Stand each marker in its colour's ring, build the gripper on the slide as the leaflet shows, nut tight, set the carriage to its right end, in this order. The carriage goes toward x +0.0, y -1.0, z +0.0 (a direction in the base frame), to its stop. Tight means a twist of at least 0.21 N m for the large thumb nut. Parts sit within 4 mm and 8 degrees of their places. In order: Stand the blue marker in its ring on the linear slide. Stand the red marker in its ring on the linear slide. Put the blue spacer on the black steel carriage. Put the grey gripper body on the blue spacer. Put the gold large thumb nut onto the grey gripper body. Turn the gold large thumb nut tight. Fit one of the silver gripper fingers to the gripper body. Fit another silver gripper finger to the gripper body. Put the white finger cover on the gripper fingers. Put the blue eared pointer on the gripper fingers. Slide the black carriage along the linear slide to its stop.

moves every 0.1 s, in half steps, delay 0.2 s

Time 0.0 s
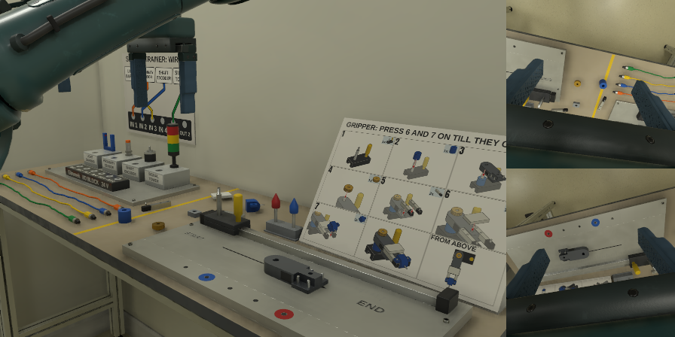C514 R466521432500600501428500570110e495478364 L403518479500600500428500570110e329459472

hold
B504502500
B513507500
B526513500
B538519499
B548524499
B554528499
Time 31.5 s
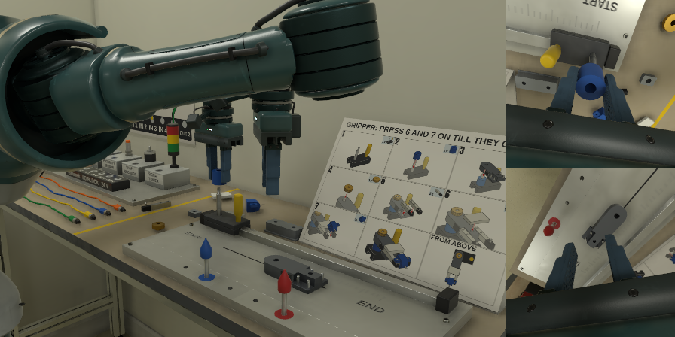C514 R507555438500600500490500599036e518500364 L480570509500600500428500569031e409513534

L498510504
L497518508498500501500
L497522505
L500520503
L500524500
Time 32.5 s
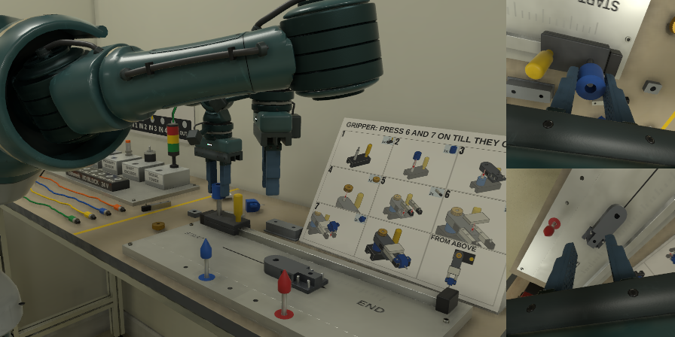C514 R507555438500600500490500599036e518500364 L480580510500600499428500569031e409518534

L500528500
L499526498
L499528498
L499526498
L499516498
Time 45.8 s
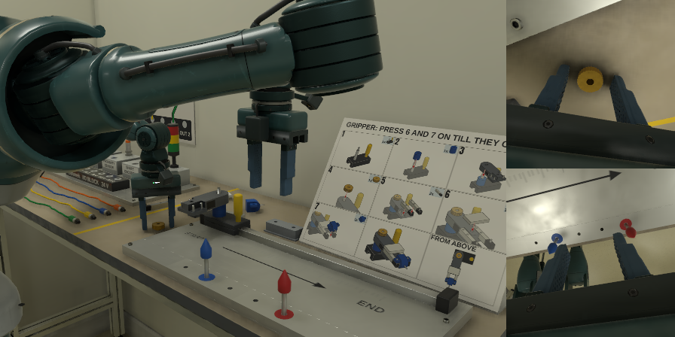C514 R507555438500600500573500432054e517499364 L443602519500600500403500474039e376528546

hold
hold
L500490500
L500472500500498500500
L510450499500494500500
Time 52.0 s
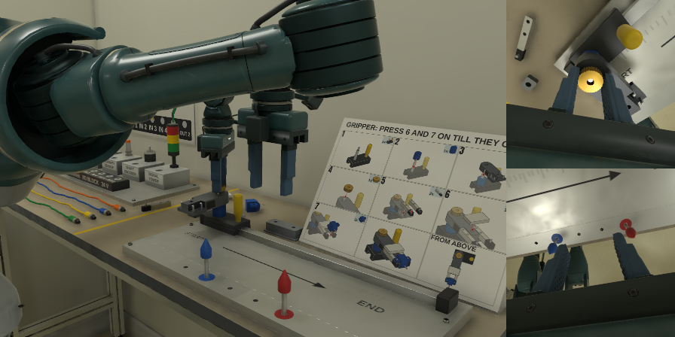C514 R507555438500600500573500432054e517499364 L480576510499600500480499402034e409516534

L501500502500492500500
L501500502500450500500
L500500500500404500500
L500500500500382500500e500500500
L500500500500378500500
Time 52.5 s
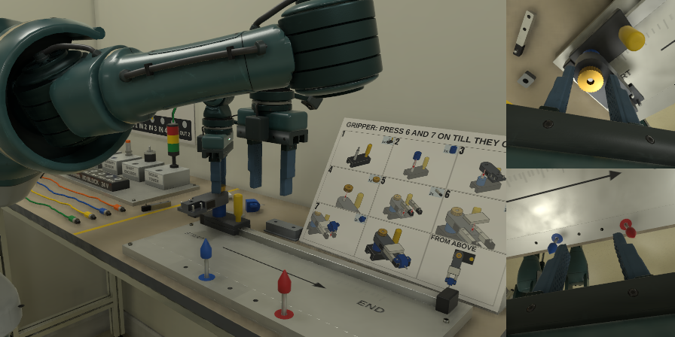C514 R507555438500600500573500432054e517499364 L480576510499600499503499400040e409517534

L500500500502378499500e498494501
L500500500502378499500
L500498500500378500500
L500500500500378500500e500498500
L500500500500376500500
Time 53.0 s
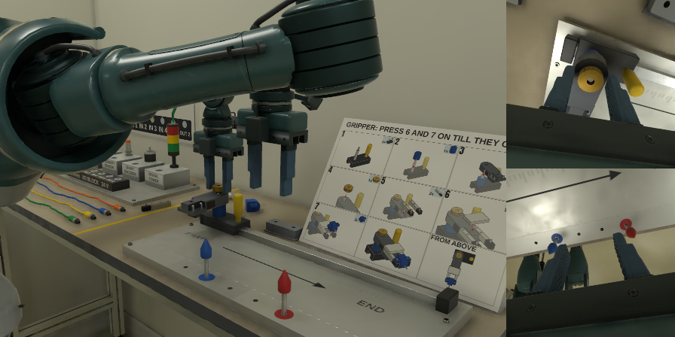C514 R507555438500600500573500432054e517499364 L480576510500600499591500458040e409517534

L500500500500376500500
L500500500500378500500
L500500500500378500500e500500500
L500500500501378502500
L500500500501378502500e502494499
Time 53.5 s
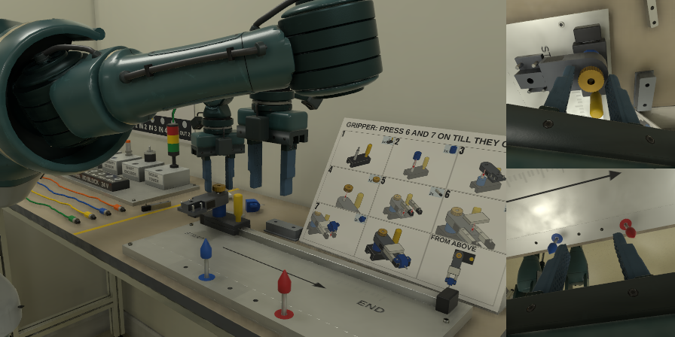C514 R507555438500600500573500432054e517499364 L480576511500600499578501562040e409517534

L500500500500378500500
L500500500502378499500
L500500500502376499500e500500500
L500500500500376500500
L500500500500378500500
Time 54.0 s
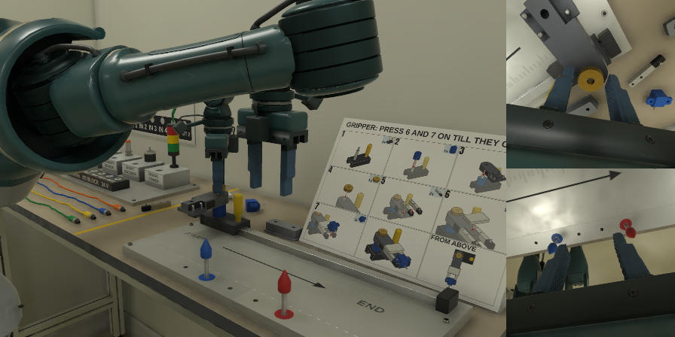C514 R507555438500600500573500432054e517499364 L480576511500600500469500595040e409517534

L500502500500378500500e500498500
L500500500502378499500
L500498500502378499500
L499500498500378500500
L500500500500378500500e502502499
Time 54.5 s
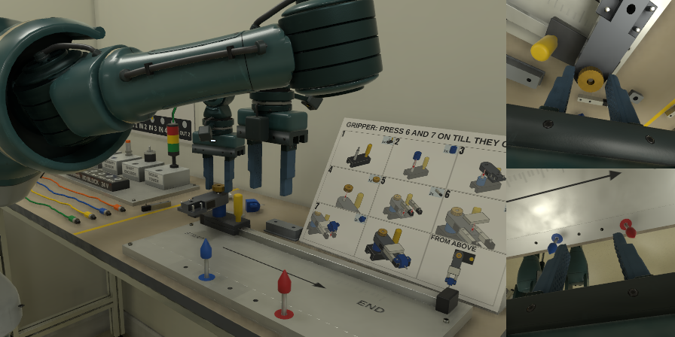C514 R507555438500600500573500432054e517499364 L480576510499600500403500525040e409517534

L500500500500376500500
L500500500502386499500e498494501
L498502501500426500500
hold
L500498500500496500500
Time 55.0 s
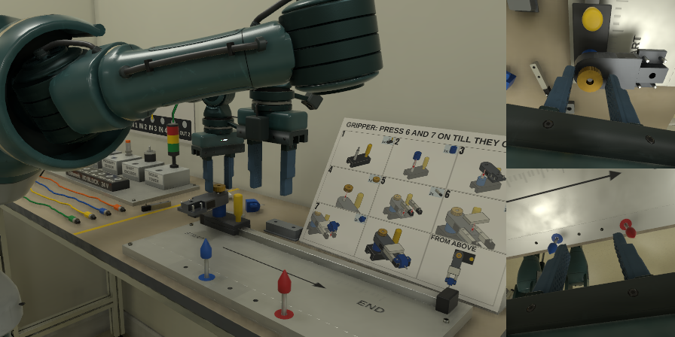C514 R507555438500600500573500432054e517499364 L480576510499600499430499429040e409517534

hold
L500500500500500500461
hold
hold
hold
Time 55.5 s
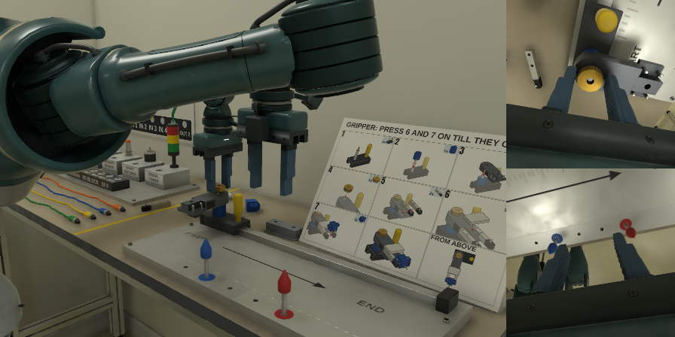C514 R507555438500600500573500432054e517499364 L480576511499600499434499425029e409517534

L499500498500508500500
L500500500500550500500
L500500500500594500500
L500500500500618500500
L499500498500622500500e498494501
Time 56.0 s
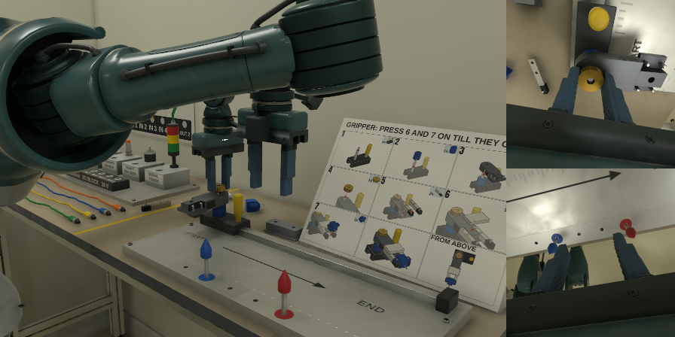C514 R507555438500600500573500432054e517499364 L480576511499600499413499451029e409517534

L499500498498622501500
L499500498498622501500
L499500498498624501500
L499500498498622501500e500494500
L499500498498622501500
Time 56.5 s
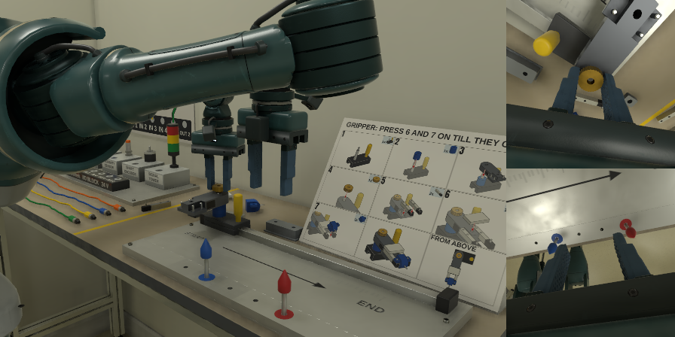C514 R507555438500600500573500432054e517499364 L480576511500600500417500556029e409517534

L499500498498622501500
L499500498498624501500
L499500498498622501500
L499500498498622501500e500494500
L499500498500622503500
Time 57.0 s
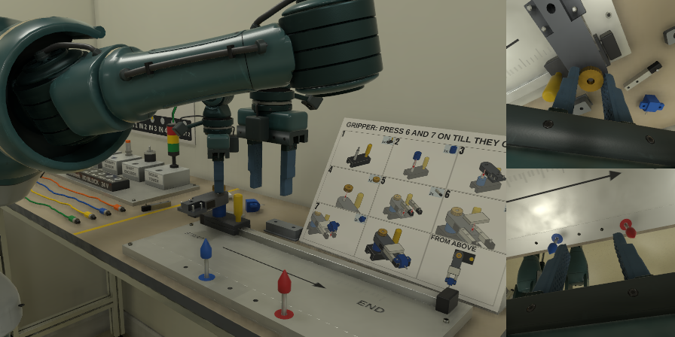C514 R507555438500600500573500432054e517499364 L480576511500600499513501599029e409518534

L500502500500624503500
L500502500498624501500
L500502500498624501500e500496500
L500502500498622501500
L500502500498622501500
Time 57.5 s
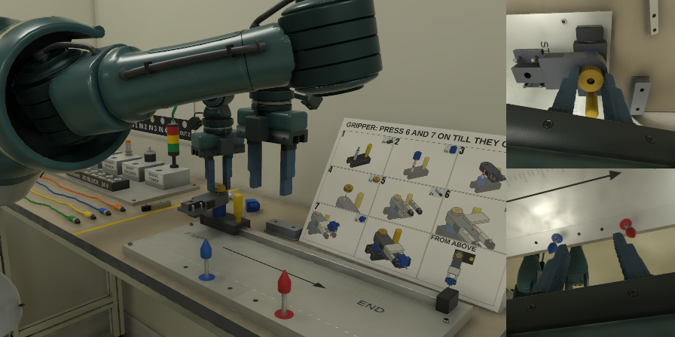C514 R507555438500600500573500432054e517499364 L480576511500600499595501532029e409517534

L500502500498622501500
L500502500498622501500e502498499
L500502500500622500500
L500502500500622500500
L500502500500622500500
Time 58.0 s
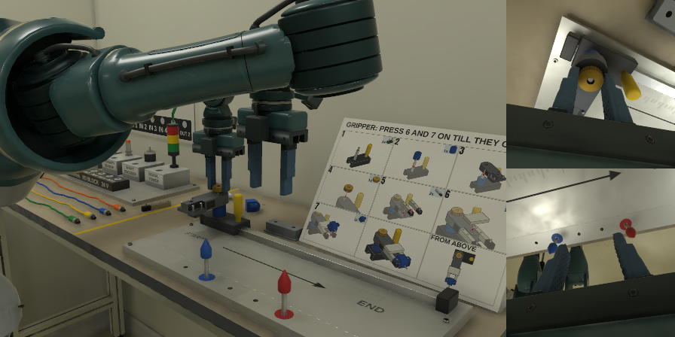C514 R507555438500600500573500432054e517499364 L480576511500600499572500430029e409517534

L500502500500624500500e500498500
L500502500498616501500
L500502500498574501500
L500502500500528500500
hold
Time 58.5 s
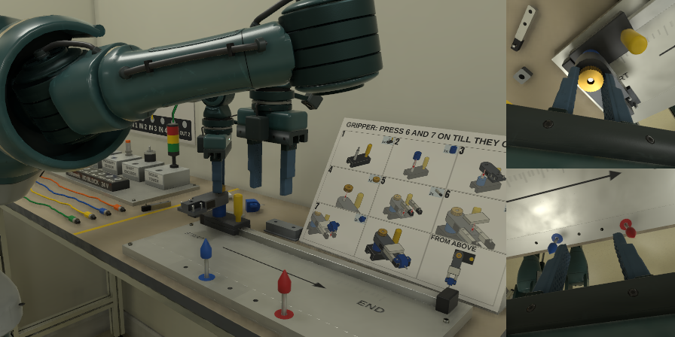C514 R507555438500600500573500432054e517499364 L480576511499600499483499401029e409517534

hold
L500502500500500500511
hold
hold
L500498500500498500500
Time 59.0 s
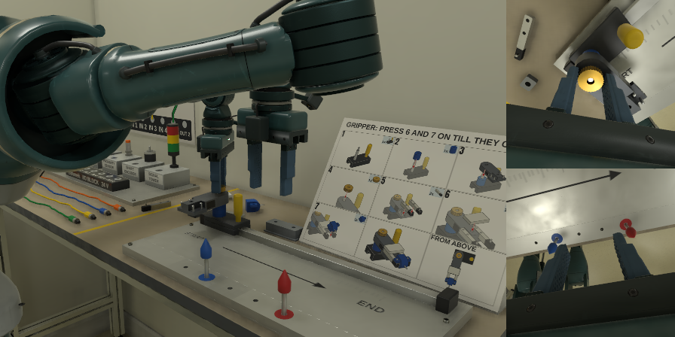C514 R507555438500600500573500432054e517499364 L480577511499600499480499402039e409517534

L500498500500490500500
L500498500500450500500
L500500500500406500500e504496499
L500500500500382500500
L500500500500378500500
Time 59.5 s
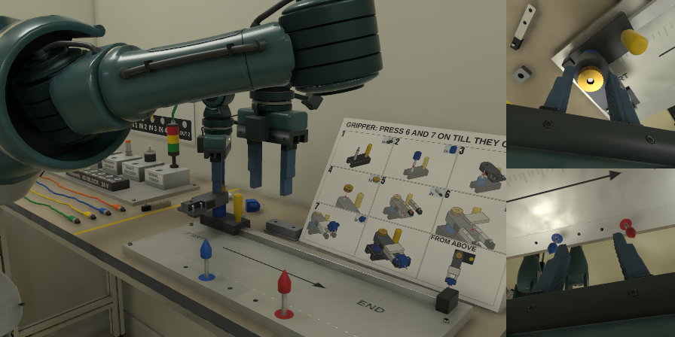C514 R507555438500600500573500432054e517499364 L480576511499600499515499401040e409517534

L500500500500378500500e500498500
L500500500503378500500
L500500500503378500500
L500502500500376500500
L500500500500376500500e500498500
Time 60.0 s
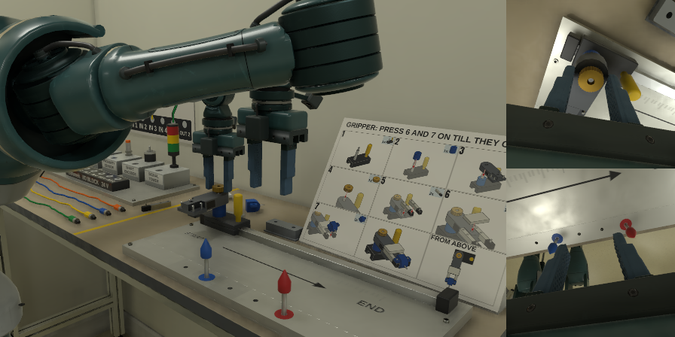C514 R507555438500600500573500432054e517499364 L480576510499600499595501468040e409517534

L500500500500378500500
L502500499502378499500
L500500500502378499500e498496501
L500500500500378500500
L500498500500376500500
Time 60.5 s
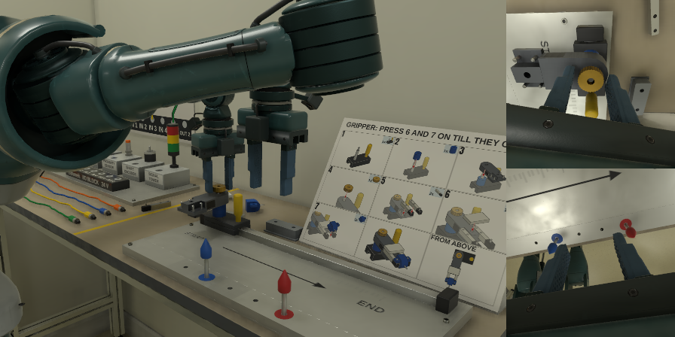C514 R507555438500600500573500432054e517499364 L480576510500600499571501571040e409517534

L500500500500376500500
L500500500500378500500e500496500
L500500500500378500500
L500498500500378500500
L500500500500378500500
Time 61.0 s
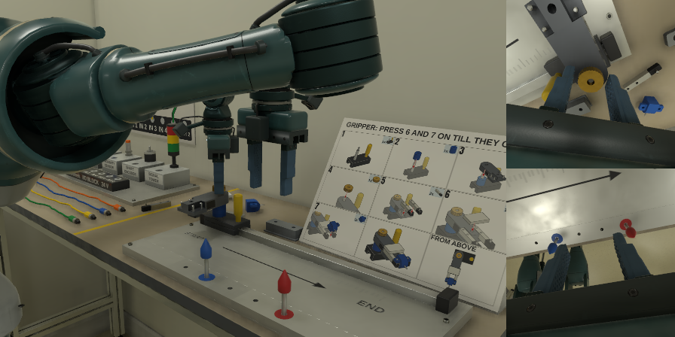C514 R507555438500600500573500432054e517499364 L480576510499600499458500591040e409517534

L500500500502378499500e500500500
L500502500502376499500
L500500500500376500500
L498500501500376500500e500502500
L500500500500378500500
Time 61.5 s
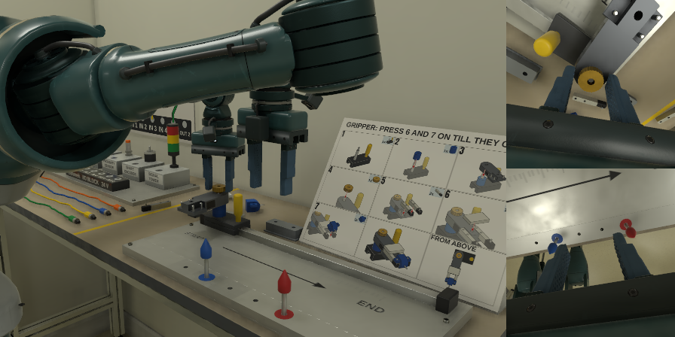C514 R507555438500600500573500432054e517499364 L480576511499600499401500514040e409518534

L500500500502378499500e498494501
L500500500500386500500
L500500500500426500500
hold
hold
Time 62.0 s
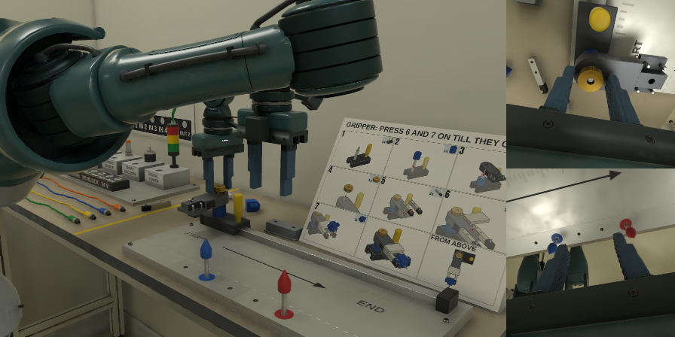C514 R507555438500600500573500432054e517499364 L480576511499600499433499426040e409518534

L500500500500500500500
hold
L500500500500500500461
hold
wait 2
L500500500500508500500
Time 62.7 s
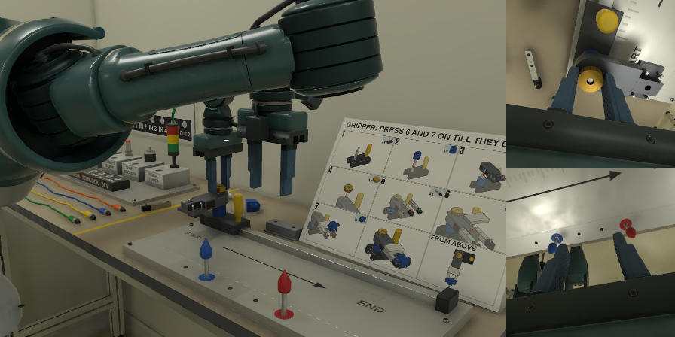C514 R507555438500600500573500432054e517499364 L480576511499600499434499425029e409518534

L500500500500550500500
L500500500500594500500
L500500500500618500500e500494500
L500500500500622500500
L500500500498622501500
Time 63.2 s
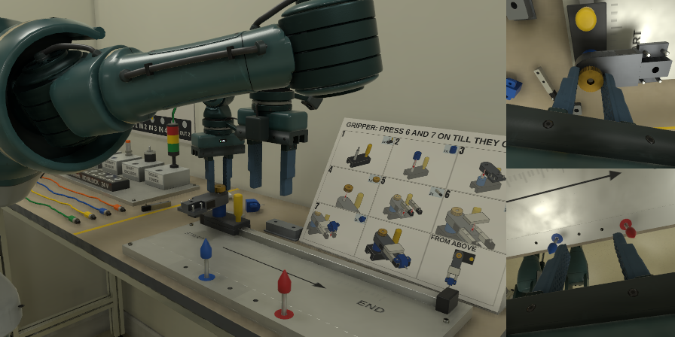C514 R507555438500600500573500432054e517499364 L480576511499600499404499471029e409518534

L500500500498622501500
L500500500500624500500e498496501
L500500500500622500500
L500500500498622501500
L500500500498622501500
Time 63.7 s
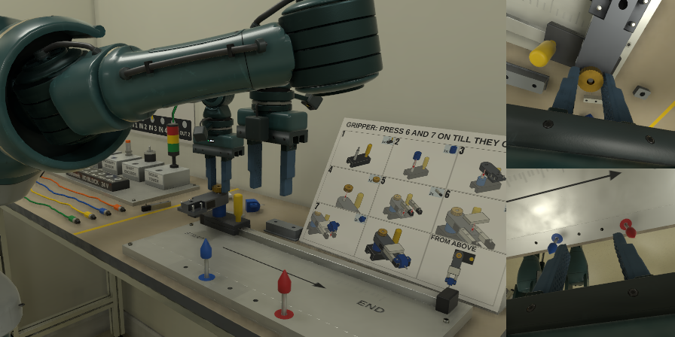C514 R507555438500600500573500432054e517499364 L480576511500600499431500573029e409517534

L500500500500624500500e504494499
L500500500500622500500
L500500500500622500500
L500500500498624501500
L500500500498624501500e502496499
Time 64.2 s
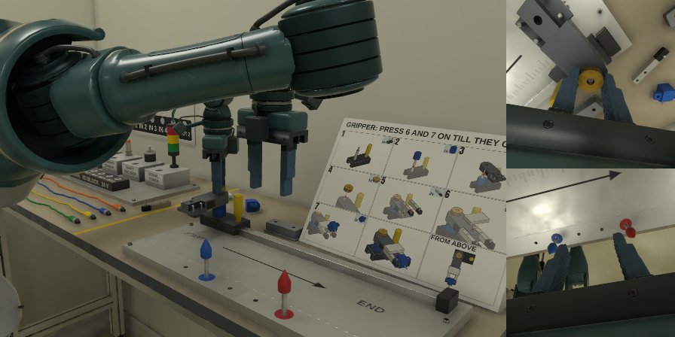C514 R507555438500600500573500432054e517500364 L480576511500600499534501594029e409517534

L500500500498622501500
L500500500498622501500
L500500500498622501500
L500500500498624501500e502498499
L500500500500622500500
